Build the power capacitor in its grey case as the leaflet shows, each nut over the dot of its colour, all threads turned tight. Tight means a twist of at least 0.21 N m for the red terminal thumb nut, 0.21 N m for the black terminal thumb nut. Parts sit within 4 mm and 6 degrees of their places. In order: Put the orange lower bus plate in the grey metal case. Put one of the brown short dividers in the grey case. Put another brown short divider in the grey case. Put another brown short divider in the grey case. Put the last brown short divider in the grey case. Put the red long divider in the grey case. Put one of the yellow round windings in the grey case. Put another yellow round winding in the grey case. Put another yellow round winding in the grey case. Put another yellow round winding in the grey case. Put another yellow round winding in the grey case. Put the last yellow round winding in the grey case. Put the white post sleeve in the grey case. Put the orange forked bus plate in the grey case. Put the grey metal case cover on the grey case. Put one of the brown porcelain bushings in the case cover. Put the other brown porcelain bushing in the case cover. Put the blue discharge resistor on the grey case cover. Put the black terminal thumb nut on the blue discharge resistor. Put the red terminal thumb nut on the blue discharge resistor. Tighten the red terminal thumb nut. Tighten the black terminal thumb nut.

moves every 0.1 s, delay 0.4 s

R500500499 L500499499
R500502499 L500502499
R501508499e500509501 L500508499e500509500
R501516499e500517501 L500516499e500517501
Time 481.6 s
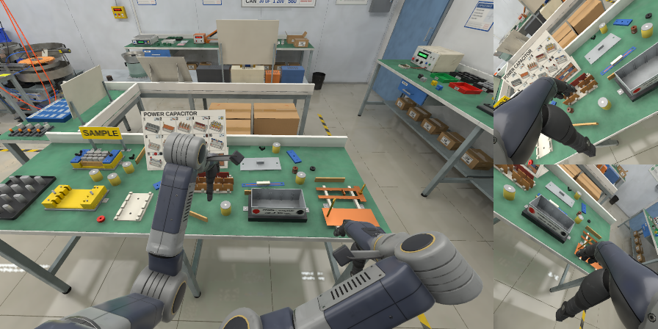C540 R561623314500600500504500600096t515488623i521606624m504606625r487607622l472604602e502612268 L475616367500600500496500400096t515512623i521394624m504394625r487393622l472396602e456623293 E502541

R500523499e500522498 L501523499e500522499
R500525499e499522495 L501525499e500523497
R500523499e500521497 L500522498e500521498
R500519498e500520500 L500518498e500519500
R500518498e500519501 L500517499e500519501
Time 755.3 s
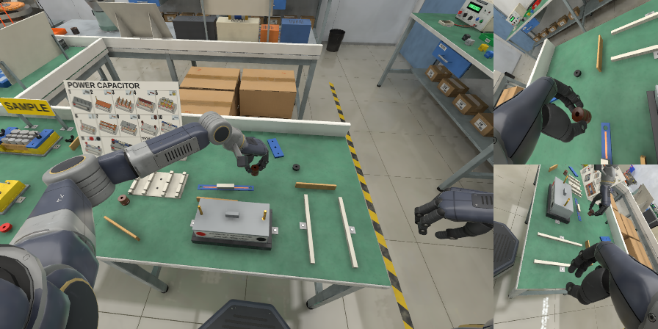C549 R603612299500600499415501552015t515532624i524562625m506562625r490540566l479539559e622583216 L506637363500600502409501459020t515473624i524438625m506439626r490457556l478458551e417588315 E506550

L457476458499518500500e471494468
L457478459499517500500
L461483462499516500500
L473498473499512500500
L486513486499506500500
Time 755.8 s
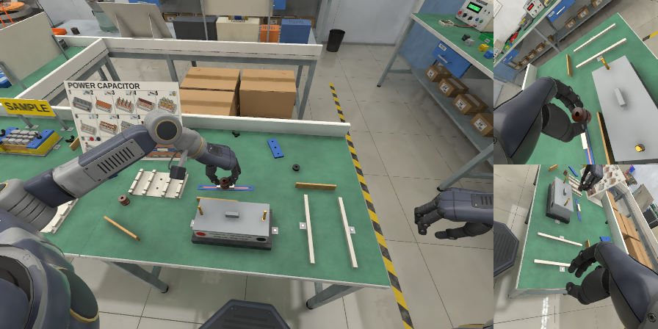C549 R603613299500600499415501552015t515532624i524562625m506562625r490540566l479539559e622583216 L483624340501600502401501489020t516473624i524438625m506439626r490457556l478458551e396587298 E506550

L495513494t501484496i499508498m500508497
Lt500487497i499506498m500507497
hold
hold
L499501498501500500500
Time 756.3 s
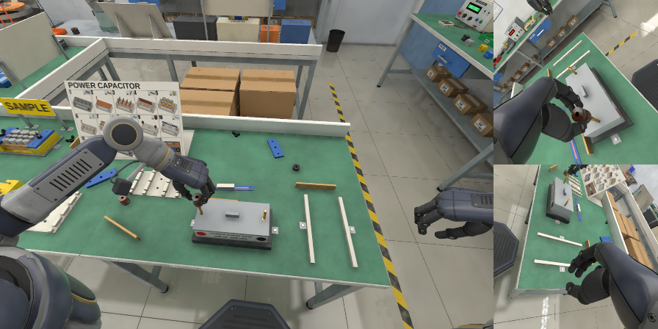C549 R603613300500600499415501552015t515532624i524562625m506562625r490540566l479539559e622583216 L468623326501600501400501510020t516473624i524438625m506439626r490457556l478458551e387589282 E506550

L499504498
L499506498501500499500
L500506499e499501497
L500506499
L499506499
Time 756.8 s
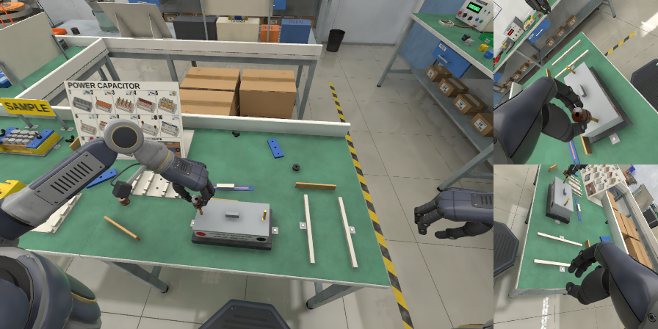C549 R603613300500600499415501552015t515532624i524562625m506562625r490540566l479539559e622583216 L468624326501600501400501510020t515474624i524438625m506439626r490457556l478458551e387590281 E506550

L499504499
hold
hold
hold
L500509499
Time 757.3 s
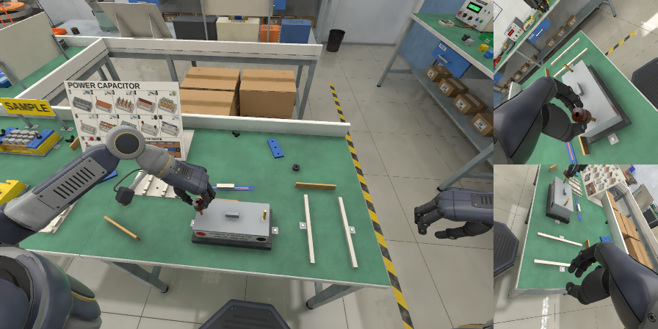C549 R603613300500600499415501552015t515532624i524562625m506562625r490540566l479539559e622583216 L468627326502600502400502510020t515474624i524438625m506439626r490457556l478458551e386591280 E506550

L500518499
L499520499
L499518499
L500510499
L500503499
hold
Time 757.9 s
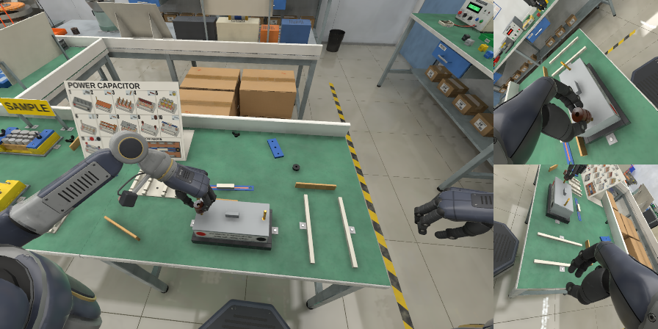C549 R603613300500600499415501552015t515532624i524562625m506562625r490540566l479539559e622583216 L468631326502600502400502510020t515474624i524438625m506439626r490457556l478458551e387593279 E506550

hold
L499499499t500493498i499503499m500503499
L499498499t500499500i500500501m500501500
L500497499t500502500i500498500m500499500
L500495499t500503500i500497500m500497500
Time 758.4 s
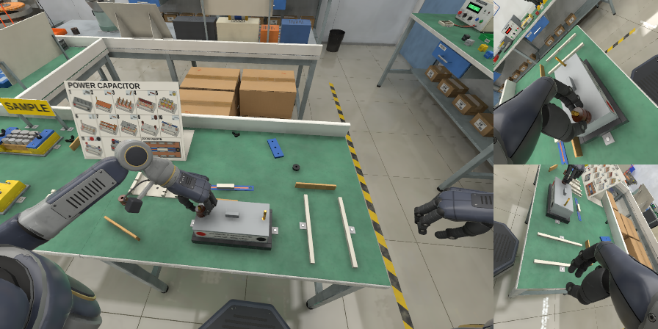C549 R603613300500600499415501552015t515532624i524562625m506562625r490540566l479539559e622583216 L468637326502600502400502510020t515474624i524438625m506439626r490457556l478458551e388596277 E506550

L499483499t500503499i500496499m500496499e497490506
L497469500t500507500i500492500m500489500r500501502l500501501e495483508
L488460502500499500500t500509500i500488500m500486500r501503503l501503503e493479505
L476460506500497500500t500506500r500501505l500501504
L460483511500496500500t500502500r500501503l500501503
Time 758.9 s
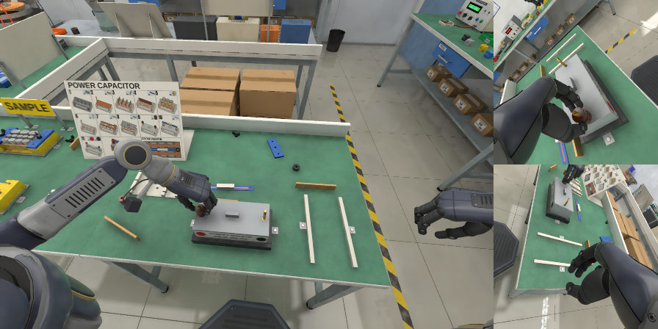C549 R603613300500600499415501552015t515532624i524562625m506562625r490540566l479539559e622583216 L468635326502600502400502510025t515476625i524436626m506438626r490457556l478458551e388596277 E506550

L448510514499495500500r500499505l501501506e493502477
L444525515499494500500r500501505e496508476
L444528515499494501500r500501505e498507480
L445528515500494501500e499505486
L446528515500495501500e500504492
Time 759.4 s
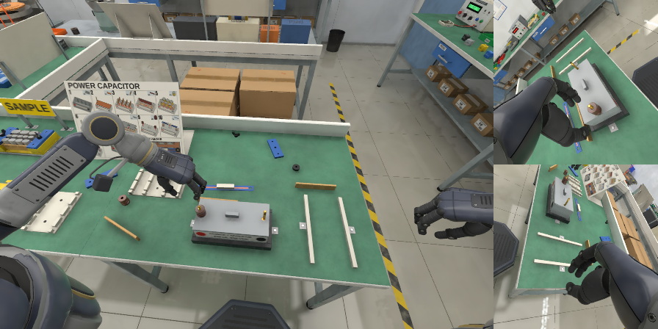C549 R603613300500600499415501552015t515532624i524562625m506562625r490540566l479539559e622583216 L455620330502600502400501505046t515484624i524423625m506423626r490459560l478460555e383588273 E506550

L446529514500495501500e501504498
L446528515500494501500e502503503
L446528515500494501500e502501508
L448527514500495501500e503500514
L456522512500496501500e503498516
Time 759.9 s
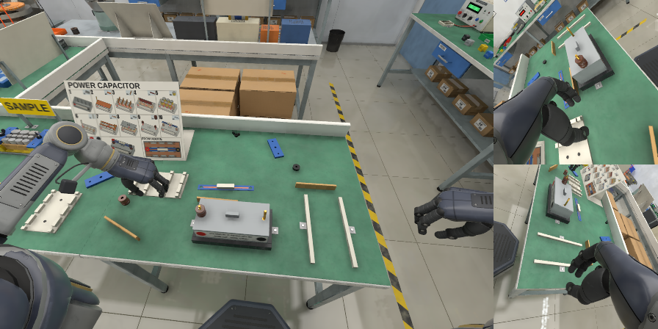C549 R603613300500600499415501552015t515532624i524562625m506562625r490540566l479539559e622583216 L425636339501600501400501494046t515484624i524423625m506422626r490460566l479461559e382591266 E506550

L466517509500497501500
L481509505500498501500
hold
hold
hold
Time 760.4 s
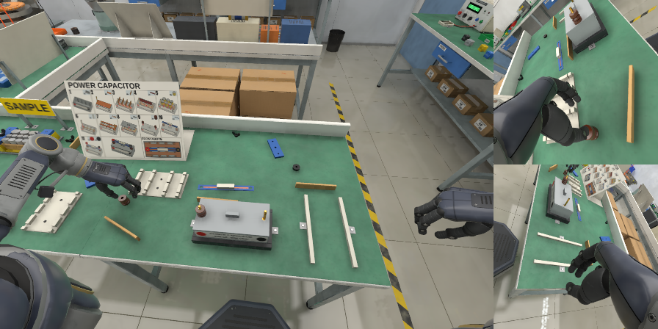C549 R603613300500600499415501552015t515532624i524562625m506562625r490540566l479539559e622583216 L398650346501600500401501485046t515484624i524423625m506422626r490460566l479461559e384591273 E506550

hold
hold
hold
L501499500
hold
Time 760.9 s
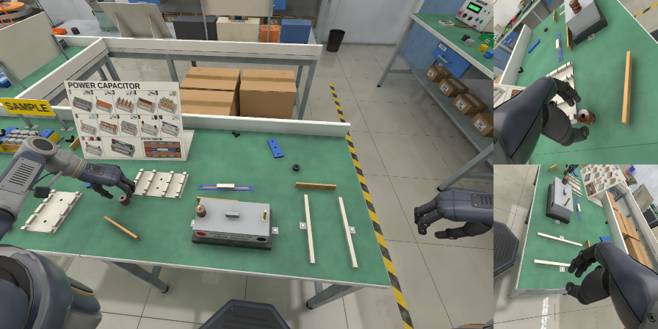C549 R603613299500600499415501552015t515532624i524562625m506562625r490540566l479539559e622583216 L395652347500600500401500484046t515484624i524423625m506422626r490460566l479461559e384591274 E506550

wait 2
L500505499t500495500i500505500m500506499
L500510498
L500512498501500501500t500495500i500505500m500506500
L500511499t500496500i500505500m500505500
L500506499t500496500i500505500m500505500
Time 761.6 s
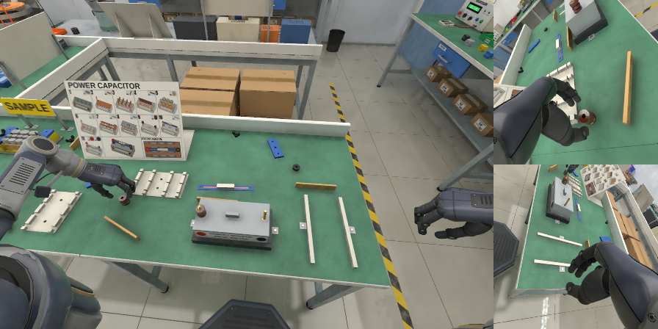C549 R603613300500600499415501552015t515532624i524562625m506562625r490540566l479539559e622583216 L395652347500600500401500484046t515484624i524423625m506422626r490460566l479461559e385592274 E506550

L500502499t500496500i500505500m500505500
Lt500496500i500505500m500505500
Lt500495500i500505500m500505500
Lt500495500i500505500m500505500
Lt500499500i500506500m500505500
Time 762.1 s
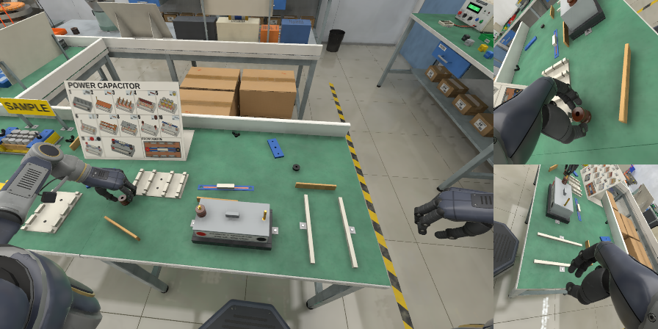C549 R603613299500600499415501552015t515532624i524562625m506562625r490540566l479539559e622583216 L395657347499600501401499483030t515477624i524431625m506432625r490460566l479461559e386594274 E506550

Lt500495499i500502499m500502499
Lt501488497i499504498m500504498r500500498l500499498
Lt502480494i499506497m500506496r500500497l501500497
Li499508498
Li499509498m499509497r500500497l501500497
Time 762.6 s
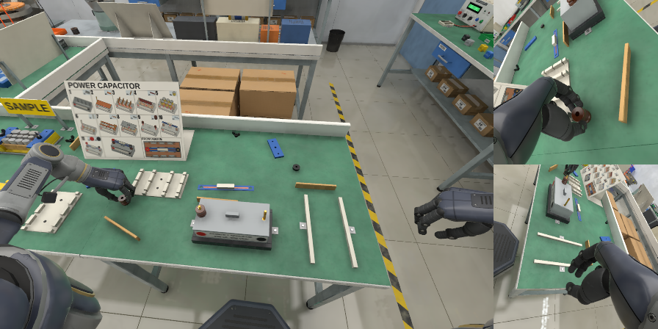C549 R603613300500600499415501552015t515532624i524562625m506562625r490540566l479539559e622583216 L395657347499600501401499484022t515475625i524437626m506438626r490460566l479461559e386594274 E506550

Li498510497r500500497
L500497499l500500498
L502486500m500509496r500500497l500500498
L507475500
L523473502500501500500e495491498
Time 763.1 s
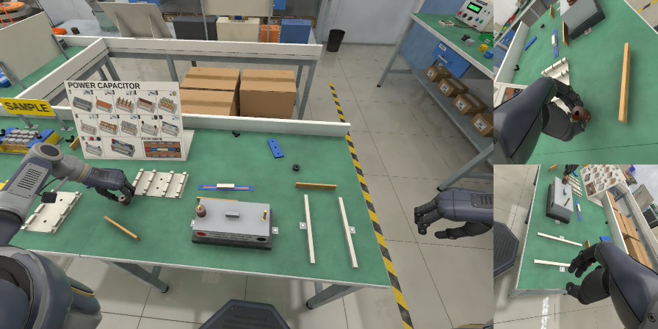C549 R603613299500600499415501552015t515532624i524562625m506562625r490540566l479539559e622583216 L395657347499600501401499484020t516471624i524436626m506437625r490460562l479461556e386594274 E506550

L541475505500502500500r500499498l500499498e497493502
L553480507499503499500e501498507
L557483508500503499500e504501512
L557485508500503499500m500508497r500499499l500499499e505500515
L557485507500503499500e507500518
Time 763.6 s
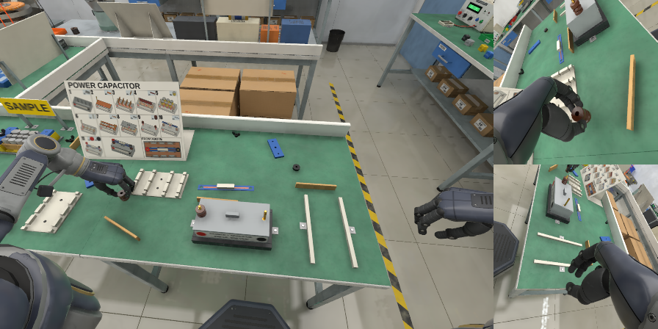C549 R603613300500600499415501552015t515532624i524562625m506562625r490540566l479539559e622583216 L402647348499600501401499485020t515472624i524437625m506438625r490460559l479461553e384591273 E506550

L557485503500504500500e508500519
L557484500501504500500t501483495r499499499l500499500e508498520
L556484497501503499500e508497520
L556485493500503499500e510496521
L555485488500504499500e511496521
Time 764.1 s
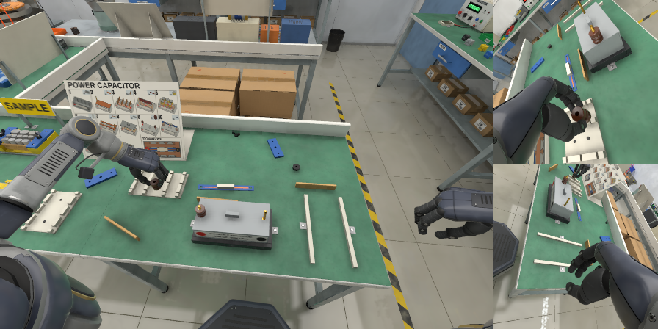C549 R603613299500600499415501552015t515532624i524562625m506562625r490540566l479539559e622583216 L433638352500600500400500491020t515472624i524437625m506438625r490459557l478459551e387590281 E506550

L555484484500504499500e511496520
L553484480500503499500e512497520
L551485477501503499500e513496520
L550485473501503499500e514494521
L549485470500504499500e517493523
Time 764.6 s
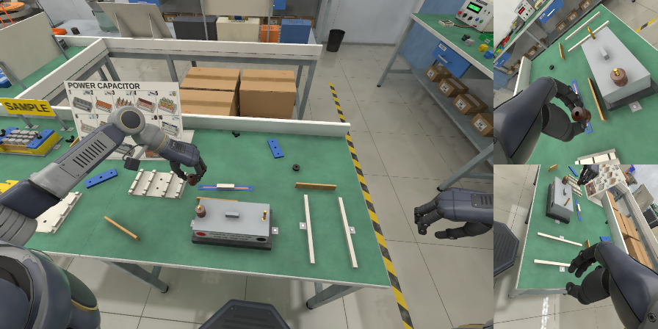C549 R603613299500600499415501552015t515532624i524562625m506562625r490540566l479539559e622583216 L464630349500600500400500498020t515472624i524437625m506438625r490458556l478458551e392588293 E506550

L548485469500504500500e519493524
L547486469500503499500e524492525
L546489469500503499500e527493525
L542494472500503499500e528495523
L527505481500502499500
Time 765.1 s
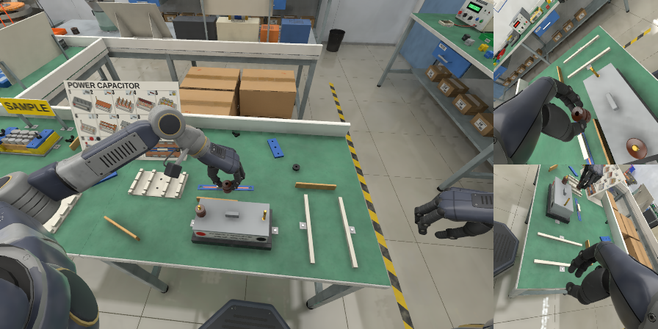C549 R603613299500600499415501552015t515532624i524562625m506562625r490540566l479539559e622583216 L493622335501600501400500504020t515472624i524437625m506438625r490458556l478458551e401584305 E506550

L511515491
L502512497
hold
hold
hold
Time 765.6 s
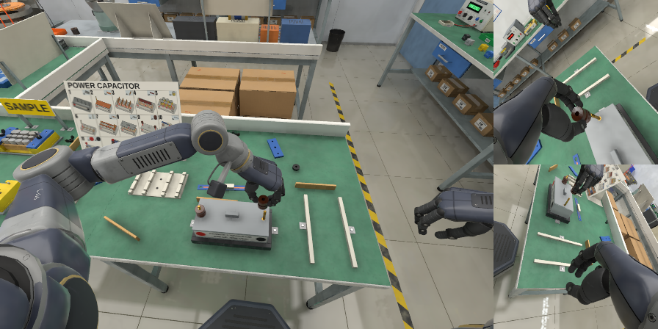C549 R603613299500600499415501552015t515532624i524562625m506562625r490540566l479539559e621583216 L513620322501600500400501509020t515472624i524437625m506438625r490458556l478458551e412583314 E506550

L500502499501500500500
L501505499502500499500
L500507499
L499507499
L499507499
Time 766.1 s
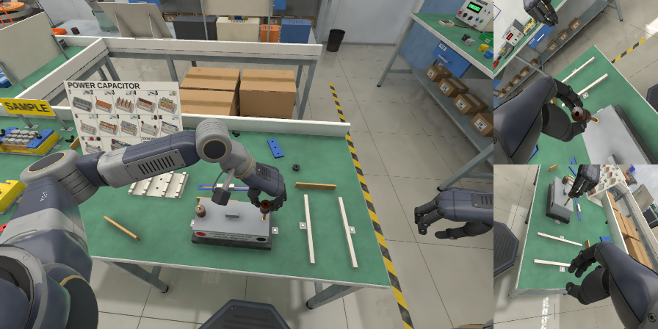C549 R603613299500600499415501552015t515532624i524562625m506562625r490540566l479539559e622583216 L514623322501600501400501509020t515472624i524437625m506438625r490458556l478458551e412584314 E506550

L499506499
L499503500
hold
hold
hold
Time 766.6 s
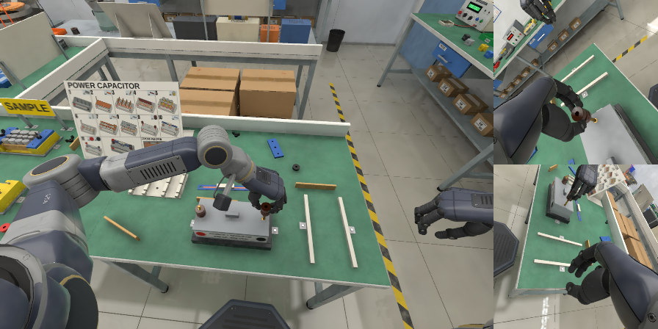C549 R603613299500600499415501552015t515532624i524562625m506562625r490540566l479539559e622583216 L514626322502600502400502509020t515472624i524437625m506438625r490458556l478458551e412586313 E506550

hold
hold
L498499498
hold
L498500499
hold
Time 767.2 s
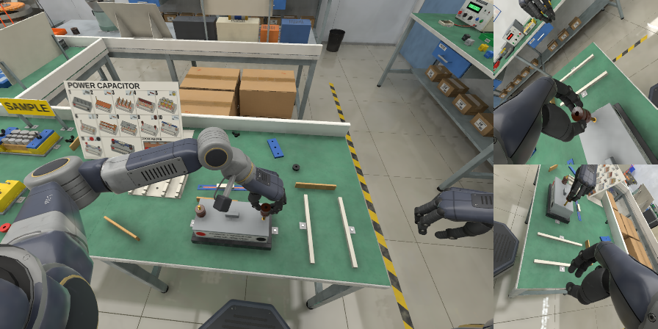C549 R603613299500600499415501552015t515532624i524562625m506562625r490540566l479539559e622583216 L514627322502600502400502509020t515472624i524437625m506438625r490458556l478458551e412587312 E506550

hold
L499508499
L499518499
L499521499e500508496
L499518499
L499510499
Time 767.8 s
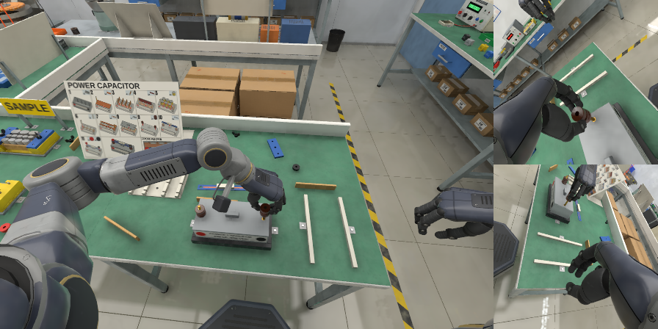C549 R603613299500600499415501552015t515532624i524562625m506562625r490540566l479539559e622583216 L514629322502600502400502509020t515472624i524437625m506438625r490458556l478458551e411588312 E506550

hold
hold
Lt501487497i499507498m500507497r500499500
L499498499t500496499i500502499m500502499
Lt500501500i500499500m500499500r500501500
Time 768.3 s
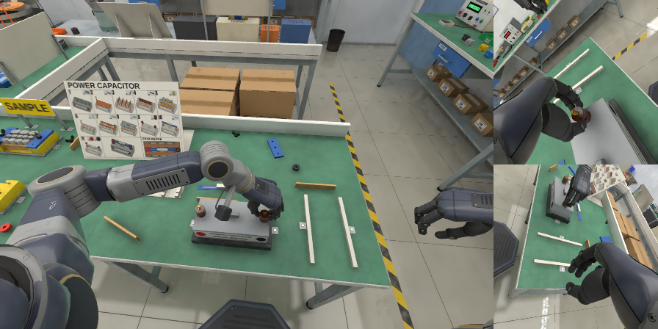C549 R603613299500600499415501552015t515532624i524562625m506562625r490540566l479539559e622583216 L514636322502600502400502509020t515472624i524437625m506438625r490458556l478458551e411591310 E506550

L499495499t500502500i500498500m500498500r500501500
L499483499t500503500i500497500m500497500
L499472500t500504500i500496500m500496500
L495472504500495500500t500506500i500493500m500492500r500501504l501502502
L490479510499488500500t500503500l500501503e491486500
L484495518499478500500m500496500r500501507l501502506
L479510524500470500500
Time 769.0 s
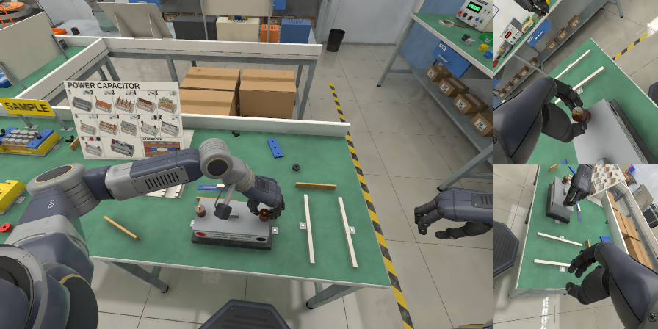C549 R603613299500600499415501552015t515532624i524562625m506562625r490540566l479539559e622583216 L514633322502600502400502509025t515475624i524435625m507435626r490458556l478458551e411590311 E506550

L477517527500467500500r500500504l500500503
L477517527499467500500r500500502l500500502
L476518527499467500500r500500502l500500502
L476519528500466500500
L477519528500466501500e502517491
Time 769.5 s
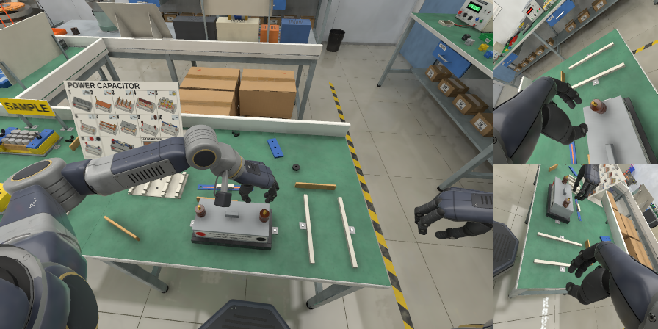C549 R603613299500600499415501552015t515532624i524562625m506562625r490540566l479539559e622583216 L506628331501600502404502472036t515479624i524428625m507428626r490460564l479461557e404587307 E506550

L476518528500466501500e506516494
L477518528500466501500e509518496
L477519527500466501500e513518498
L479520525500467501500e516517500
L481522522500470501500e517516501
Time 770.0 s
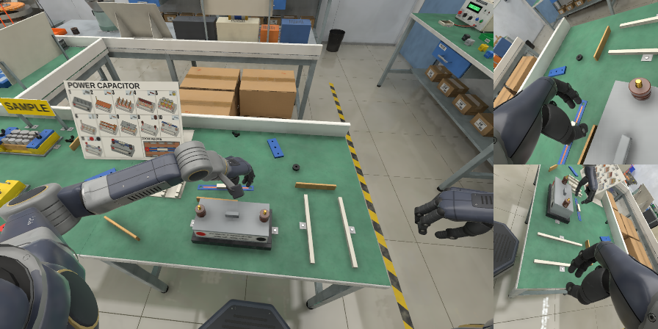C549 R603613299500600499415501552015t515532624i524562625m506562625r490540566l479539559e622583216 L494638347500600500440501420036t515479624i524428625m507428626r490460566l478461559e403597300 E506550

L487525514500481500500e512513499
L494524506
L497515502
hold
hold
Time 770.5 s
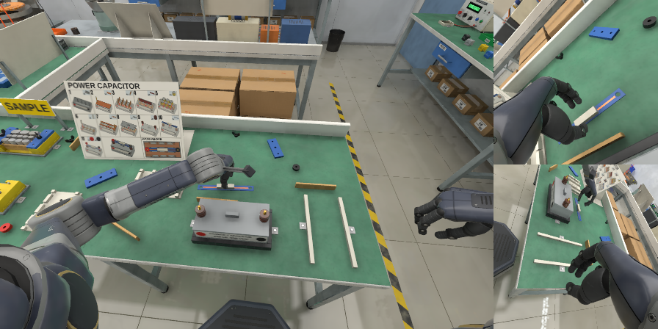C549 R603613299500600499415501552015t515532624i524562625m506562625r490540566l479539559e622583216 L483648360500600500492500400036t515479624i524428625m507428626r490460566l478461559e410604299 E506550

hold
L500505498t500495500i500505500m500506500
L499511498
L499512499i500505500m500506500
L499511499t500496500i500505500m500506500
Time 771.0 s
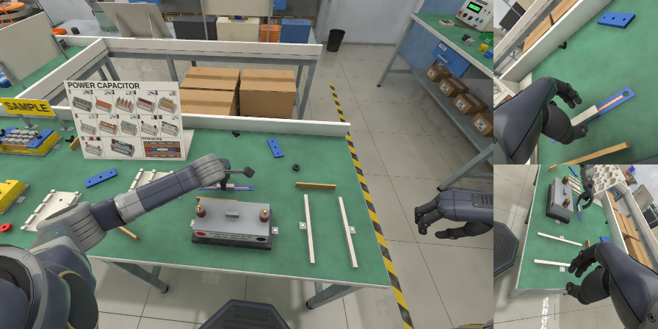C549 R603613299500600499415501552015t515532624i524562625m506562625r490540566l479539559e622583216 L482655362500600500497500400036t515479624i524428625m507428626r490460566l478461559e411607298 E506550

L499507499t500496500i500505500m500506500
Lt500496500i500505500m500506500
Lt500496500i500505500m500506500
L500499499t500496500i500505500m500506500
Lt500496500i499505500m500500499
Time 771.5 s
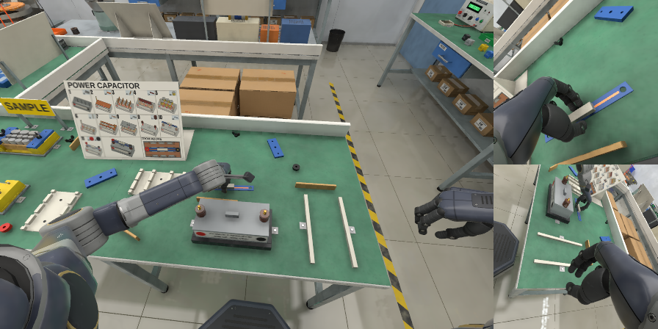C549 R603613299500600499415501552015t515532624i524562625m506562625r490540566l479539559e622583216 L482660362500600500497500400021t515472624i524435625m507437626r490460566l478461559e411609296 E506550

Lt500501500i499506500
Lt500498500i500502500m500501499
Lt501490497i499504498m499507498r500500499
Lt502481494i499506497m499510497r500500497l500500497
Lt502477492i498509496m499511496l501500497
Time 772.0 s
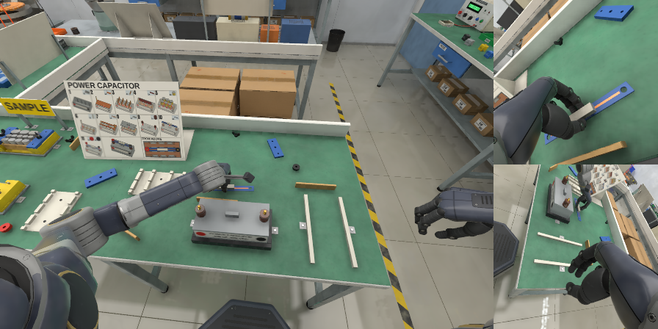C549 R603613299500600499415501552015t515532624i524562625m506562625r490540566l479539559e622583216 L482660362500600500497500400014t515470625i524441626m507441625r490460566l478461559e411609296 E506550

Lr500500497
Lt502480493m499511495r500500497l501499498
Ll501499498
Lr500500497l500500498
L499493499r500500497l500500498
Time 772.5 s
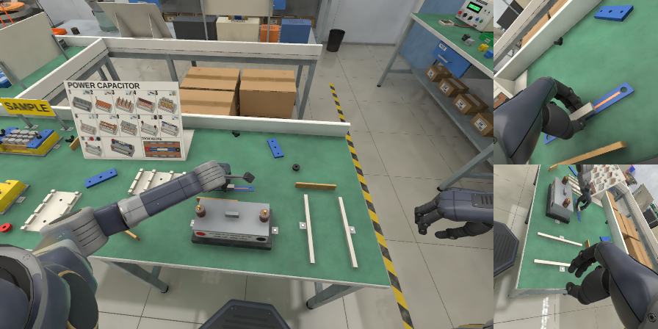C549 R603613299500600499415501552015t515532624i524562625m506562625r490540566l479539559e622583216 L482660362500600500497500400011t515468624i524442625m506442626r490460563l479461556e411609296 E506550

L499481498e497492506
L501469490m500512494r500499497l500499498e495489507
L505462476501501500500e495491504
L508460465501502500500
L509461459500503500500r500499499l500499499
L510462456500503500500
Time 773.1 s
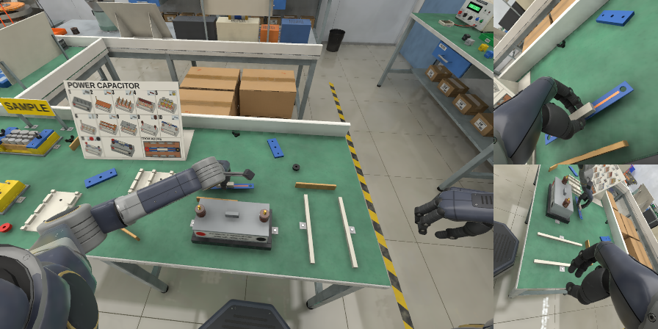C549 R603613299500600499415501552015t515532624i524562625m506562625r490540566l479539559e622583216 L482653360500600500497500400011t515468624i524442625m506442626r490460558l479460553e410607298 E506550

L511462455e508494513
L510464456501502500500r499499499e513493516
L510467457501503501500e518494519
L508480465e517498515
L504502479499501500500
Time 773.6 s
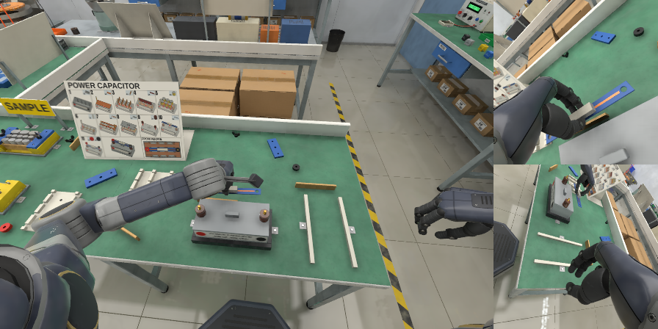C549 R603613299500600499415501552015t515532624i524562625m506562625r490540566l479539559e622583216 L487633341500600502493502400011t515468624i524442625m507442626r490458557l478458551e410605299 E506550

L502512490499501500500
L500507496
L499501499
hold
hold
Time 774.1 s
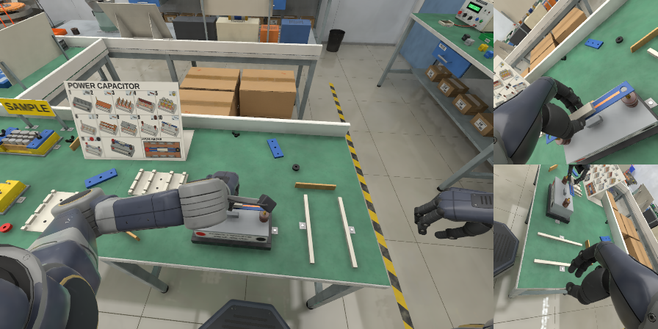C549 R603613300500600499415501552015t515532624i524562625m506562625r490540566l479539559e621583216 L491625324500600503490503401011t515468624i524442625m507442626r489458556l478458551e416604305 E506550

L499503500503499502500
L499505500506498504500
L500503499
L500501499
L499500499501500500500
hold
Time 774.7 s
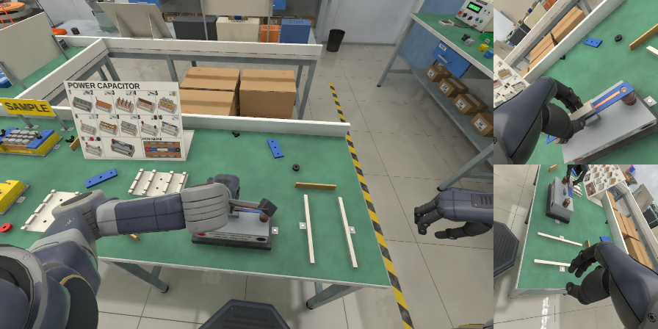C549 R603613299500600499415501552015t515532624i524562625m506562625r490540566l479539559e622583216 L491627324498600506491505401011t515468624i524442625m507442626r489458556l478458551e417604305 E506550

hold
L499502499t501481494m499513493r500499500
L499505499
L498507499
L498506499
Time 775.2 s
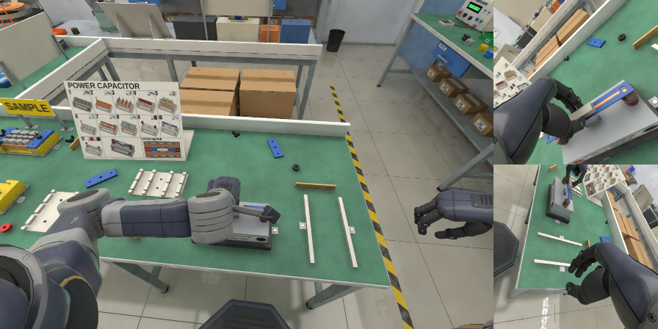C549 R603613299500600499415501552015t515532624i524562625m506562625r490540566l479539559e622583216 L491627324496600509491508401011t515468624i524442625m507442626r489458556l478458551e418604305 E506550

L499503499
hold
hold
L499503499500499500500
L499506500
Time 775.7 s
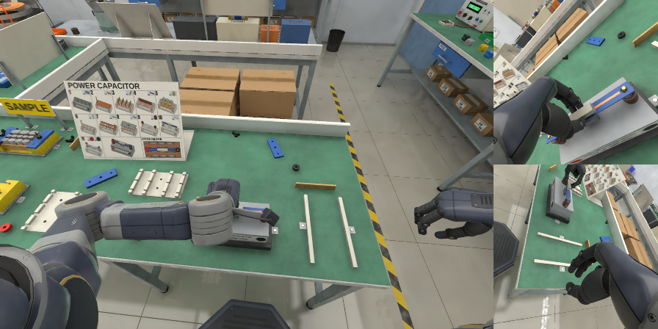C549 R603613299500600499415501552015t515532624i524562625m506562625r490540566l479539559e622583216 L491630324496600508491508401011t515469624i524443625m507442626r490457556l478458551e416605304 E506550

L499505500
hold
L499501499499500500500
hold
hold
